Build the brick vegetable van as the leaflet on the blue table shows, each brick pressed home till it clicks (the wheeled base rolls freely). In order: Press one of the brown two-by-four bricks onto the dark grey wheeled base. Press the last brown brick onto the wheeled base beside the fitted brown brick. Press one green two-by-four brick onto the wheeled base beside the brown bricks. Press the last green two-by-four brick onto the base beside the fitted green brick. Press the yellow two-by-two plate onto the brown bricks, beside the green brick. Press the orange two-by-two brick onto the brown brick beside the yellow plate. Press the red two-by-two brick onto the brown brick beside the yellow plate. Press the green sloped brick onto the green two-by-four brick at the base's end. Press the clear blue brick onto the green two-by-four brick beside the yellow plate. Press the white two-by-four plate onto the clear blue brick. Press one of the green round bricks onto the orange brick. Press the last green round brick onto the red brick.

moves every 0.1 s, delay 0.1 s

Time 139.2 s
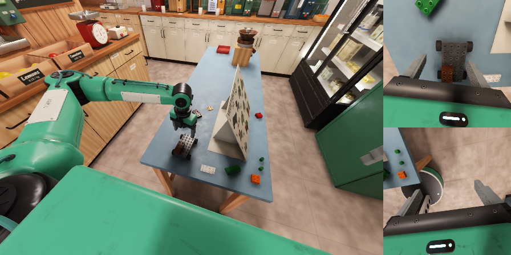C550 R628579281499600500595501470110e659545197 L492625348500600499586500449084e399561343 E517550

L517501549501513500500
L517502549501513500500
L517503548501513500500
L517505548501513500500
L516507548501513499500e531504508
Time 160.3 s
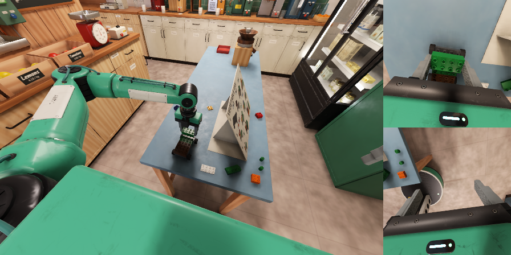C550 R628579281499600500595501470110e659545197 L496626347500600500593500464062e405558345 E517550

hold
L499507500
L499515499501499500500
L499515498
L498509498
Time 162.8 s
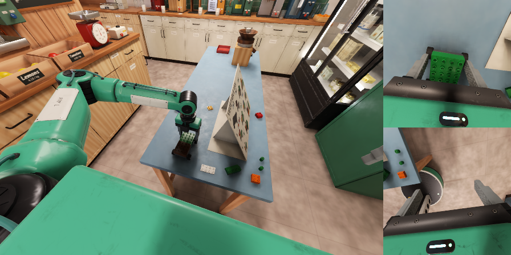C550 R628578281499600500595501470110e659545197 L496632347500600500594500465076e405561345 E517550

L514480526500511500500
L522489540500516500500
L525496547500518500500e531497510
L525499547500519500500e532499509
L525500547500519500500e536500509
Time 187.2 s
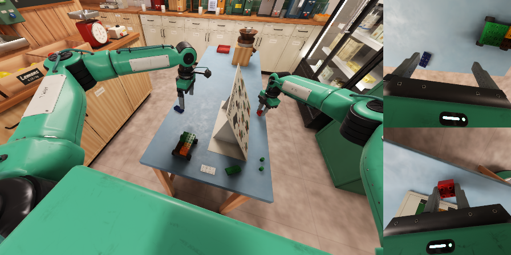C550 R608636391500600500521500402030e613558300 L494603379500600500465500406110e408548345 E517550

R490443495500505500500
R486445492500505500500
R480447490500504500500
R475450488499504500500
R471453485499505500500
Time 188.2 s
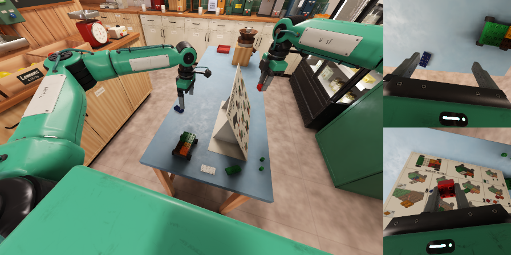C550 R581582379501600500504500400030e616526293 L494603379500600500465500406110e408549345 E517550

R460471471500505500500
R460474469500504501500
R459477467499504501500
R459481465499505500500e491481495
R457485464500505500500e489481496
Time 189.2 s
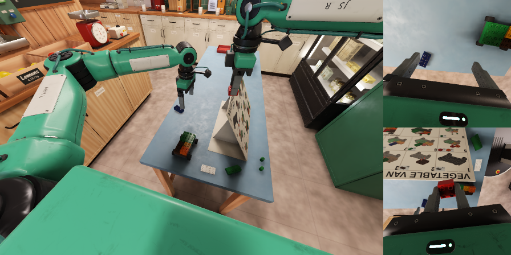C550 R536565344500600500487500401030e608505287 L494603380500600500465500406110e408548345 E517550

R456521473500505500500
R456526478500504501500e472500515
R458532483500504501500
R460537488500505500500
R462540492500505501500
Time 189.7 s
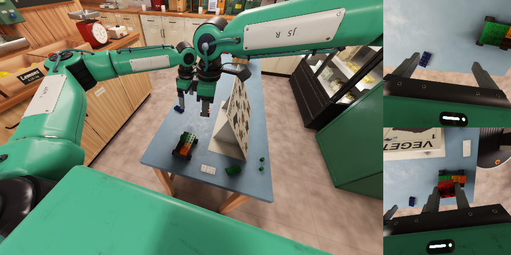C550 R512580333501600500478500402030e594504293 L494603380500600500465500406110e409549346 E517550

R464542496500504501500
R468544499501504501500
R471546501501505500500
R476549502501505500500e469525516
R480550503501504501500e473526514
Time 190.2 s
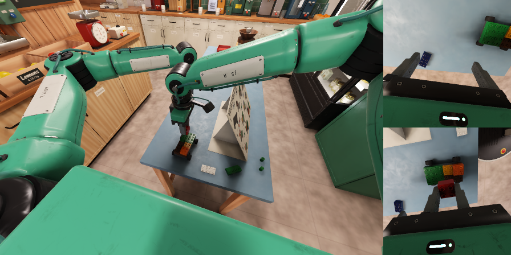C550 R494604333501600499469500405030e576514304 L494603380500600500465500406110e409549345 E517550

R488542502501504501500
R495530501500503501500
R499516500500502501500
hold
hold
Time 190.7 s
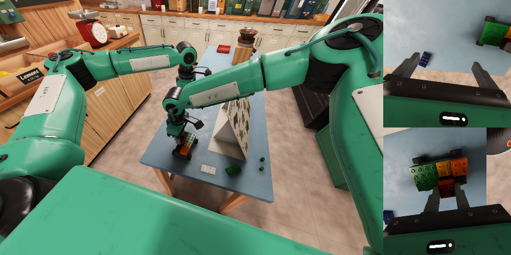C550 R489621334500600500464499407030e567524309 L494603379500600500465500406110e409548345 E517550

hold
hold
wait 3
R501509498
R500518498
R501514498
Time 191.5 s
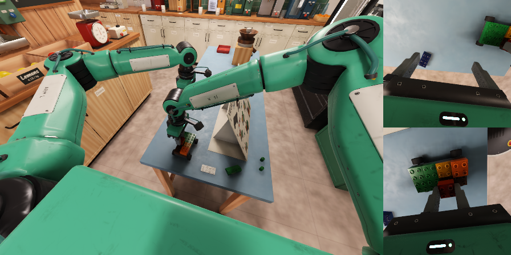C550 R489624334500600500464499407030e567524309 L494602380500600500465500406110e409548346 E517550

R502505499
R502501499
R501503498
R501506498
R501508499
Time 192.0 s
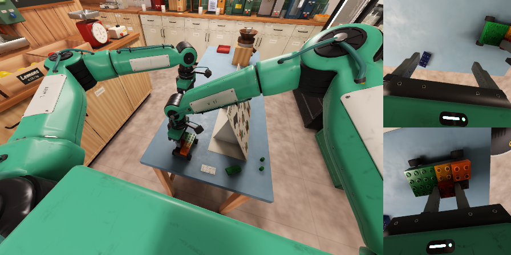C550 R489627334500600500464500407030e566527310 L494602379500600500465500406110e409548346 E517550

hold
hold
R500503499
R500500498
hold
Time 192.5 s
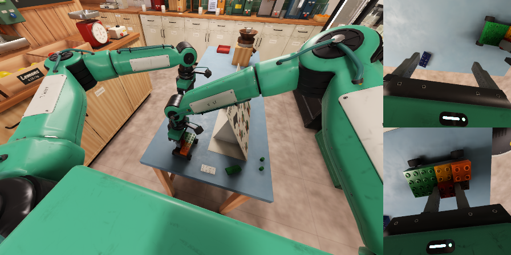C550 R489628334500600500464500407030e566528311 L494603380500600500465500406110e409549346 E517550

hold
hold
R501500499500500500514
hold
hold
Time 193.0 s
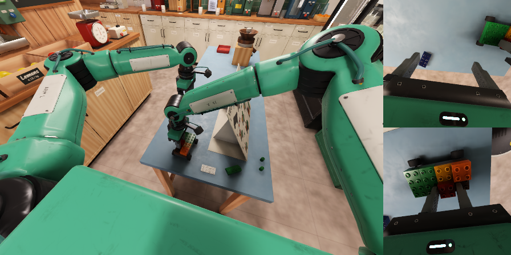C550 R489628334500600500464500407044e566527310 L494602380500600500465500406110e409548346 E517550

hold
R500492499
R500482499
R503478497500495500540
R507483493500488500500
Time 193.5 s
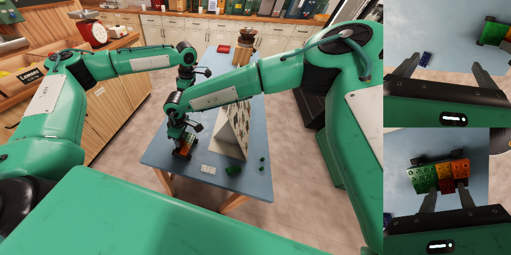C550 R489623334500600500465500406044e567526310 L494602379500600500465500406110e409548345 E517550

R512491489500483500500
R515497487500482500500
R517500485500481500500e516499498
R518501485500481500500e516498497
R518501485500482500500
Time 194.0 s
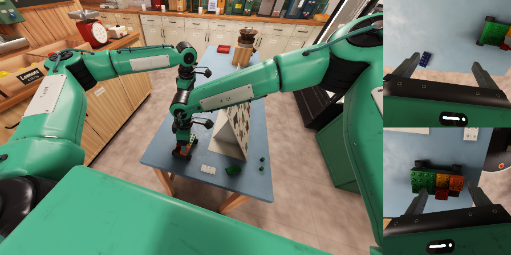C550 R496621328500600500496500400084e574523308 L494603379500600500465500406110e409548345 E517550

R518501485500482500500
R518501485500481500500
R518502485500481500500
R518501485500482500500
R518501485499482500500
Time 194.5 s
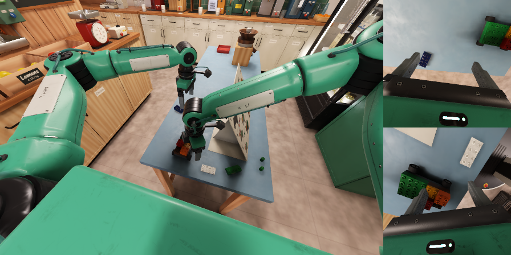C550 R505622320500600500531501405084e584522306 L494602380500600500465500406110e409548345 E517550

R519501486499481499500
R519502486500481499500
R519502486500482500500
R519501486500482500500e518500494
R519501488500482500500e518499493
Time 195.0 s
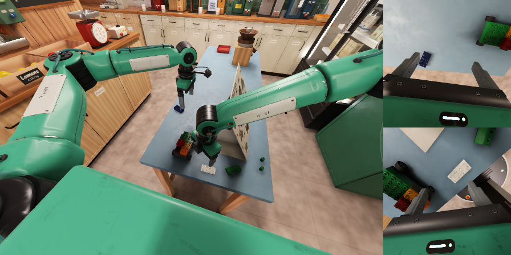C550 R515623313500600500561500421084e594523303 L494602380500600500465500406110e409548345 E517550

R519501488500482500500e518501493
R520502488500481500500e520502492
R520502488500481500500e520502492
R520502488500482500500e519502491
R520501489500482500500
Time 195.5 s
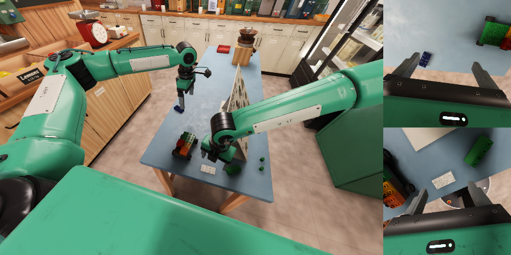C550 R525624307500600500585500447084e604523299 L494603380500600500465500406110e408549345 E517550

R521501490500481500500
R521502491499481500500
R521503492499482500500
R522503494500482500500
R522504497500482500500e518501488
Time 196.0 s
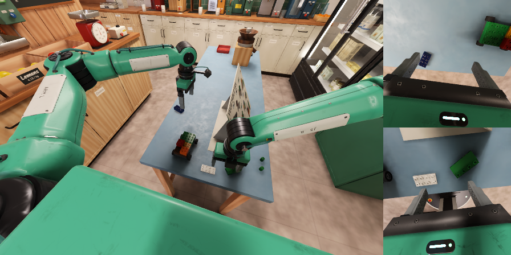C550 R536625303500600500598500479084e614524293 L494602380500600500465500406110e408548346 E517550

R521505499500482500500
R519507503500481499500
R515510507500481499500
R510512508500483500500
R505512505500485500500
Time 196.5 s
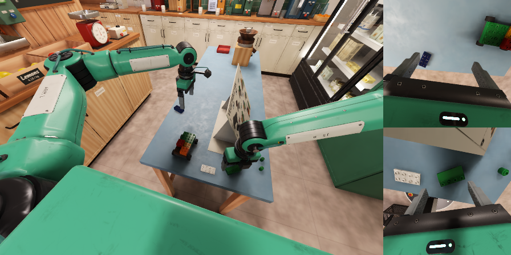C550 R546630305500600500599500514084e622527288 L494603380500600500465500406110e408549346 E517550

R502508502501489500500
hold
R500500499500499500500
hold
hold
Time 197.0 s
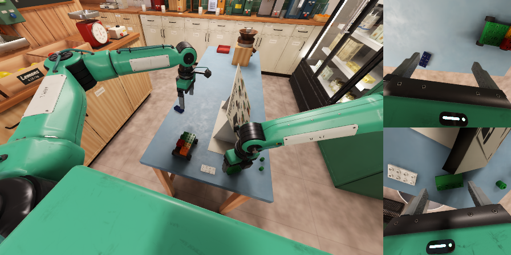C550 R547633306500600500596500527084e623529289 L494603380500600500465500406110e408549346 E517550

R503505500
R505510501
R504513501
R502514500e499508504
R500512499e497506505
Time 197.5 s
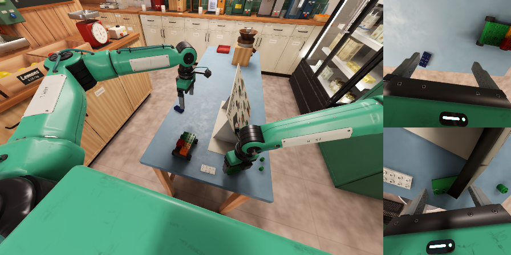C550 R548638306500600500596500527084e624532289 L494603380500600500465500406110e408548346 E517550

R500509499
R500505499
hold
hold
R499499499500499500467
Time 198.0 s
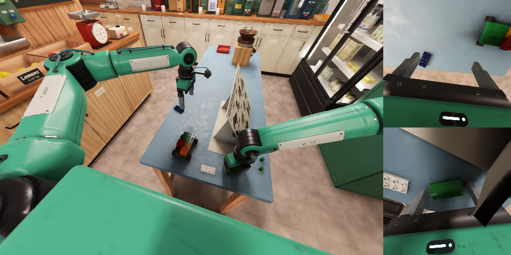C550 R549642306500600500596500527084e623535291 L494603380500600500465500406110e408549346 E517550

hold
R500499499
hold
R501497499
R500487499
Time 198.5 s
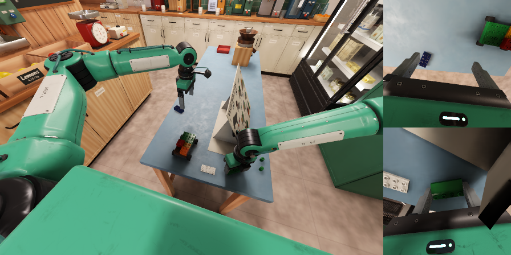C550 R548641306500600500596500527062e623534291 L494603380500600500465500406110e408549346 E517550

R498476498501501500500
R487471492500505500500
R474473487500509500500
R461479490500511500500e469487518
R455485498500511500500e461491523
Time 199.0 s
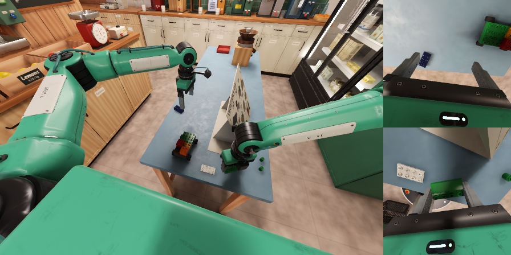C550 R541629303500600500598500519062e620528291 L494603380500600500465500406110e408549346 E517550

R453488508500511500500e460496523
R456488516500511500500e462500520
R459488523500511501500e465502517
R463489528500511501500e469502514
R467490533500511501500e471503512
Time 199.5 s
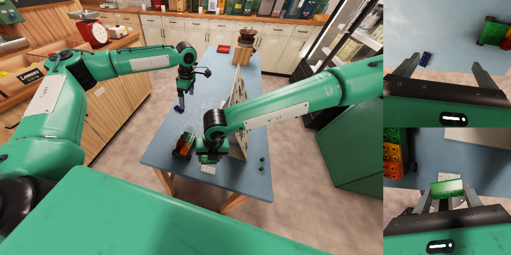C550 R517623311501600500600499498062e599524302 L494603380500600500465500406110e408549345 E517550

R470490537501511500500
R474492540501510500500
R477494542501510500500
R481497544501511501500
R484499543501511501500
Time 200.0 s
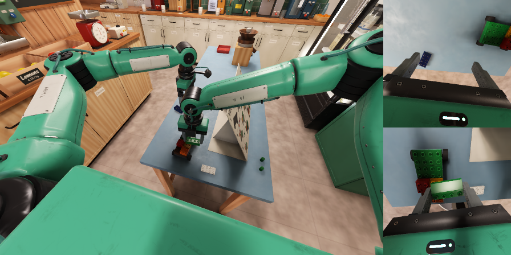C550 R503619333501600499597499478062e585527307 L494603380500600500465500406110e409548345 E517550

R490503536501510500500
R495506525501508500500
R498505512501505500500
hold
hold
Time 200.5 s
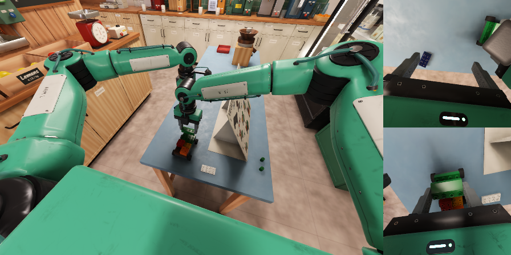C550 R499621347500600500593499464062e577533310 L494603379500600500465500406110e409548345 E517550

R501499499
R501501499
R502510498
R502517498
R502514498
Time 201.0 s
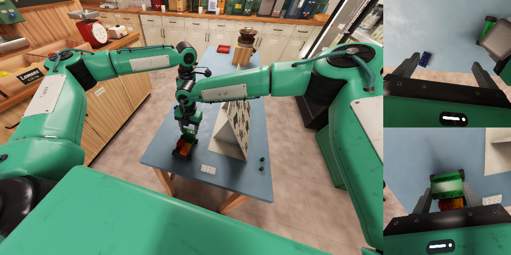C550 R499624347501600500593499464062e577534311 L494603379500600500465500406110e409548345 E517550

R501506499
R500503498e497502501
R500504498e498503501
R501508499e499505501
R501512499
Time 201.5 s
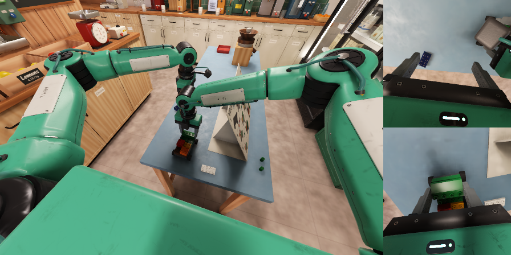C550 R499628347500600500593500464062e576536312 L494603379500600500465500406110e409549346 E517550

R501513499
hold
R501506499
R501501498
R501500498
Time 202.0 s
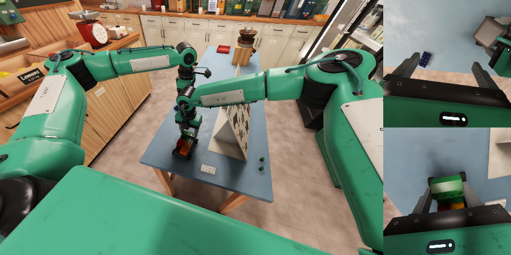C550 R499628348500600500593500464062e575537312 L494603380500600500465500406110e409549346 E517550

hold
hold
hold
hold
hold
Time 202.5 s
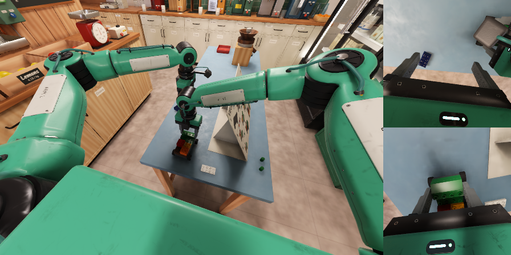C550 R499628347500600500593500464062e576536312 L494603379500600500465500406110e409548345 E517550

hold
R501500498500500500514
hold
hold
hold
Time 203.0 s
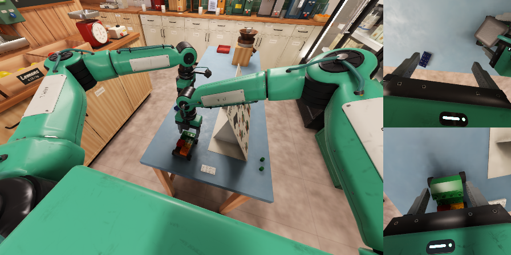C550 R499629347500600500593500464076e576536312 L494603379500600500465500406110e409548345 E517550

R500498499
R500489499
R501477498500500500534
R501471484
R501472467 L501499499500500500474
R504476455e512474490 L498498503500495500500
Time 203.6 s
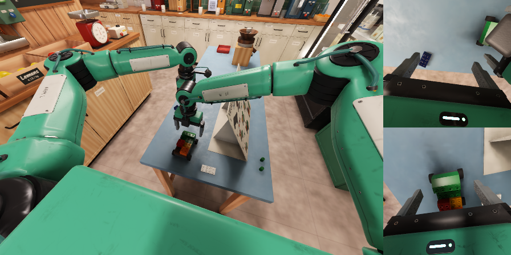C550 R499621344500600500593500464110e578532310 L494603379500600500465500406110e409548345 E517550

R507479452 L495498509500489500500
R512481452 L491499515500484500500
R518482453 L489501519500482501500
R525483456 L489504520501481501500
R530484459 L489507520501480500500e500501500
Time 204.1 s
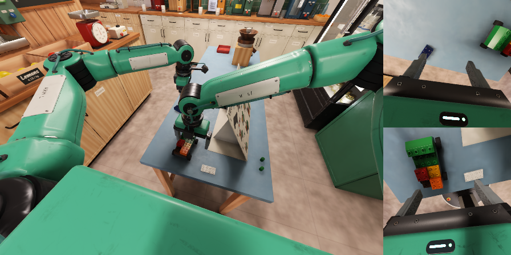C550 R504610320500600501593500464110e587518304 L491603386500600499486499401084e408549345 E517550

R537486465e536485479 L489510519501480500500
R543487472e541487475 L489512518500480500500
R547489480 L491515516500481500500
R550492487 L492517515501481500500
R552494494 L492519513501481500500
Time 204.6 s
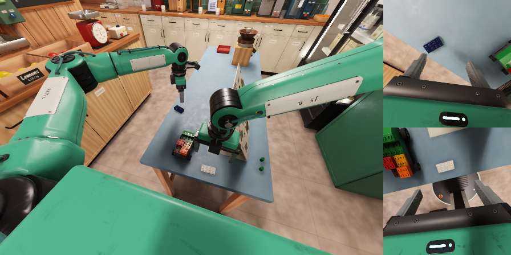C550 R523603304500600501593501464110e607510291 L485609397500600499523499403084e408551346 E517550

R553495499e547506465 L492520512500480500500
R552497503e544507464 L494520511500480500500
R551498507e540511465 L495522509501481500500
R551499510e536514466 L495523508501481500500
R550501512e532515467 L496523507500481500500
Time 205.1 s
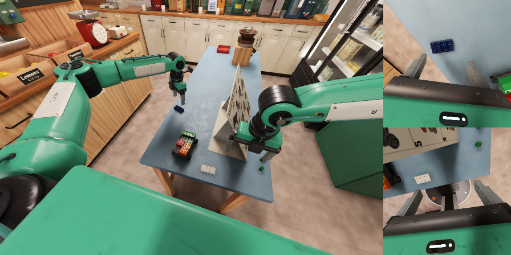C550 R551601304499600500593501464110e632514272 L481621404500600500556500417084e409556346 E517550

R542503511e523514475 L497519504500482500500
R531505508e515511484 L498514502501484500500
R517503505 L498508500501490500500
hold
R500500500
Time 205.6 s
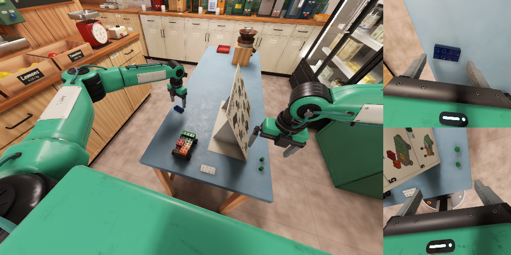C550 R570603309499600500593500464110e643520260 L479630406500600500578500437084e409561346 E517550

hold
hold
R500499499 L500499499
L500502499
L500510499
L500518499
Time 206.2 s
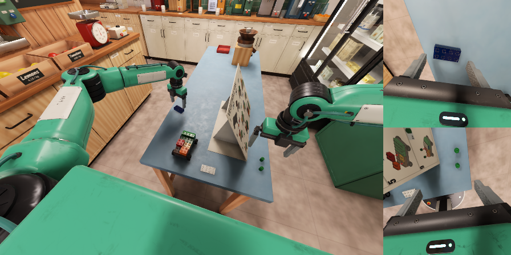C550 R570603309500600500593500464110e643520260 L479631406500600500578500437084e409561346 E517550

L500521500
L500518500
L500513499500500500500
L500508498
L500503499
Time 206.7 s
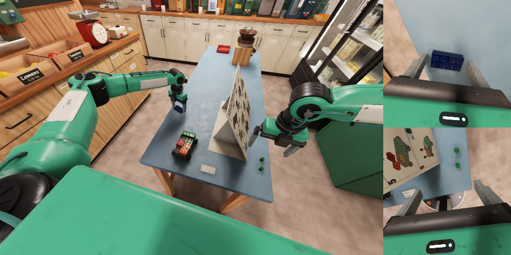C550 R570603309500600500593500464110e643520260 L479640406500600500578500437084e411566346 E517550

hold
hold
L500499499500500500467
hold
hold
hold
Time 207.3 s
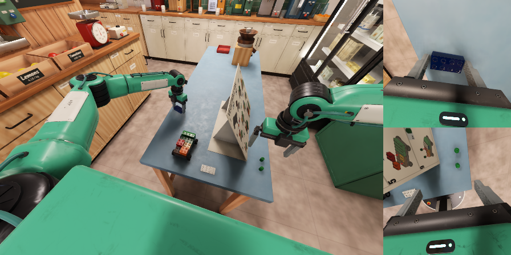C550 R570603309500600500593500464110e643520260 L479641406500600500578500437063e411566346 E517550

hold
hold
L500494499
L500482499
L501471493500499500500e498485501
L504465479500497500500
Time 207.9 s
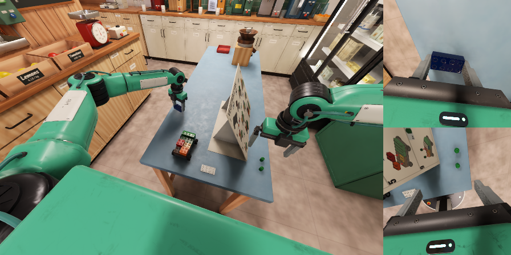C550 R570603309500600500593500464110e643520260 L479637406500600500578500438062e411565346 E517550

L506467466500495500500
L508473457500493500500
L510479452499493500500
L511484450499494500500e490491496
L511487449500494500500e493492496
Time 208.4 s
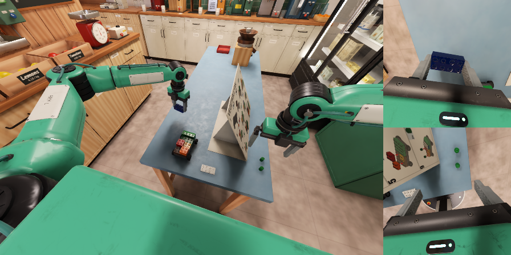C550 R570603309500600500593500464110e643520260 L484623386500600500584500446062e403558344 E517550

L511489448500494500500e493495497
L510492447499494500500e496498498
L511493447499493500500e500496500
L511497447499493500500
L512499447499494500500
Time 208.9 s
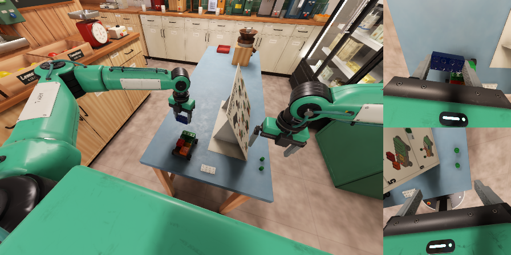C550 R570602309500600500593500464110e643520260 L489618358500600501590500456062e399554342 E517550

L511502451499494500500
L508505461500495500500
L505506474500496500500
L502503487
hold
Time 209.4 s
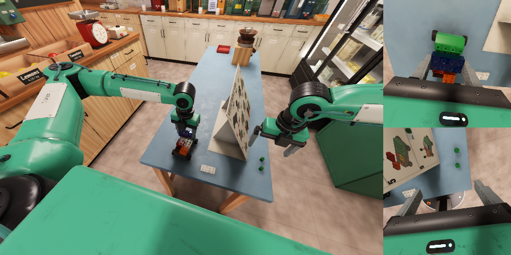C550 R570603310500600500593500464110e643520260 L494620339500600500594500465062e402555344 E517550

hold
L499505500
L499510499
L499511499e501502501
L499508499e501500501
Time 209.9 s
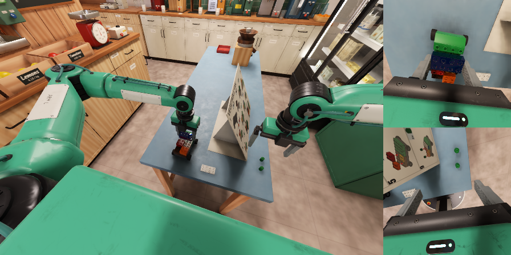C550 R570603309500600500593500464110e643520260 L494623338500600500594500465062e402557344 E517550

Le501502500
L500501499
hold
hold
L500503499
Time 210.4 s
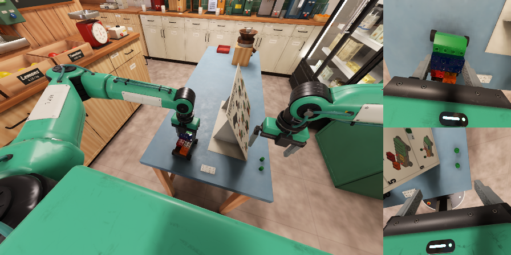C550 R570602309500600500593500464110e643520260 L494625339500600500594500465062e403557344 E517550

L500507499
L499508499
L499507499
L500509499
L500512499
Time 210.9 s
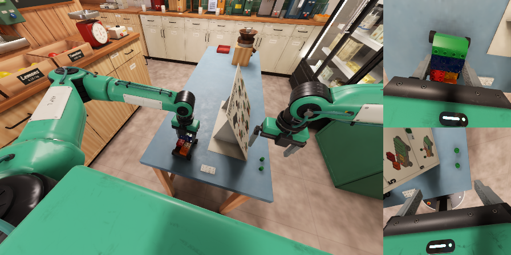C550 R570602310500600500593500464110e643520260 L493628339500600500594500465062e403559344 E517550

L500513498
hold
L500506499
L500501499
hold
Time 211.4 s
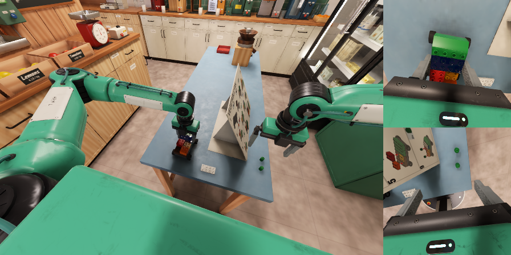C550 R570603310500600500593500464110e643520261 L494629339500600500594500465062e403560344 E517550

L499500498
hold
hold
L500500499
L500500499500500500514
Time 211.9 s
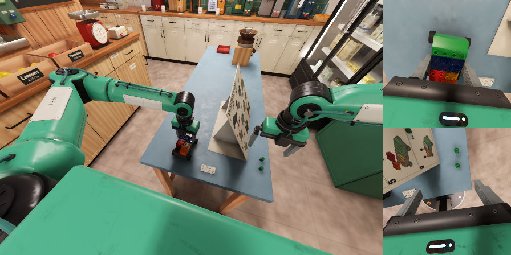C550 R570602310500600500593500464110e643520260 L493628339500600500594500465062e403560344 E517550

hold
hold
hold
hold
L500489499
L500477499500500500508
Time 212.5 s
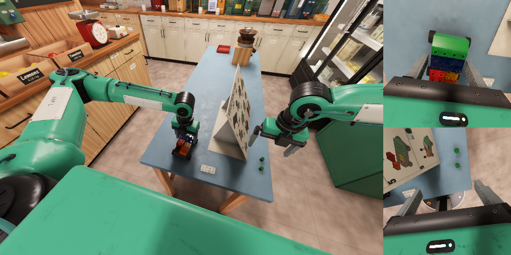C550 R570602309500600500593500464110e643520260 L493629339500600500594500465076e403560344 E517550

Re500500501 L508474489500499500500e509485504
L519479475500498500500
L527488465
L530498461500498500500
L530506460
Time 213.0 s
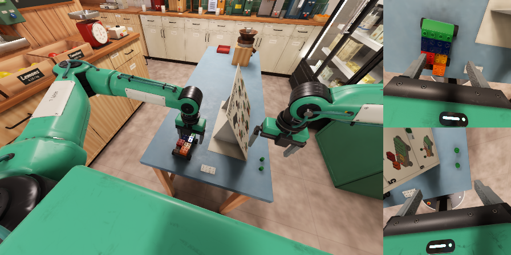C550 R570603310500600500593500464110e643520260 L500619330500600500594500466084e411554347 E517550

L529512461500498500500
L527519464e544511508
L524525467499499499500
L518526475500498499500
L510525484
